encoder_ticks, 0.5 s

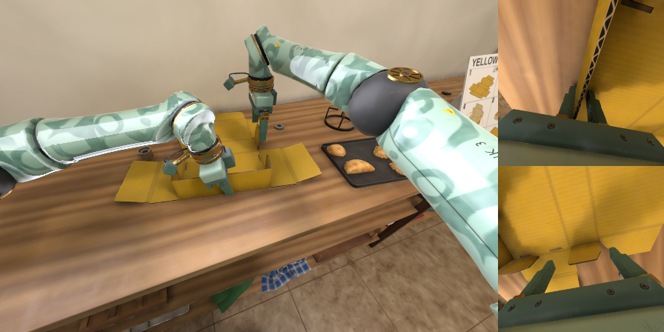R joints 117 6 -95 40 -120 116 -97, 695 -113 78, 0 0 -100, 100 2 0, 102. L joints 109 22 -89 100 -114 92 142, 516 2 17, 0 -25 -97, 100 2 0, 21. Torso joints 154. Base. Camera 234 -12 367, 70 -11 -70, -15 -99 0
3385,2119,967,2498,684,3373,949,102,3287,2293,1031,3190,753,3091,3667,21,154,0,0,2048

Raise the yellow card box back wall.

3366,2109,946,2475,698,3408,920,102,3278,2291,1027,3182,753,3086,3662,20,154,0,0,2048
